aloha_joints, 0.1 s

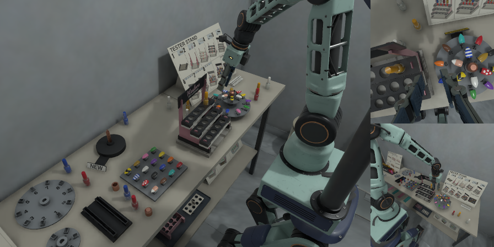R joints -4 9 -34 121 20 42 -48, 432 -169 198, 24 3 -97, 7 -100 -1, 33. Torso joints 313. Base. Camera -21 687 796, 46 -60 -65, -79 -61 0
[-0.067, 0.160, -0.599, 2.106, 0.357, 0.731, -0.831, 0.24, 0.313, 0.000, 0.000, 0.000]

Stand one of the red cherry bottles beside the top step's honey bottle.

[0.059, 0.227, -0.605, 2.087, 0.452, 0.730, -1.017, 0.24, 0.313, 0.000, 0.000, 0.000]
